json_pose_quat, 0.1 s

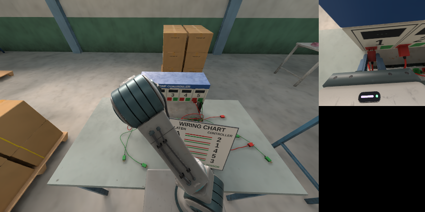R 601 274 233, 59 -1 -81, -1 -100 0, 24. Base. Camera 4 151 767, 71 1 -70, 1 -100 0
{"arm": {"position": [0.601, 0.274, 0.233], "rotation": [0.004, 0.950, -0.006, 0.311], "gripper": 0.024}, "base": [0.000, 0.000, 0.000]}

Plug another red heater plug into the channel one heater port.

{"arm": {"position": [0.609, 0.274, 0.234], "rotation": [0.003, 0.949, -0.007, 0.314], "gripper": 0.000}, "base": [0.000, 0.000, -0.001]}
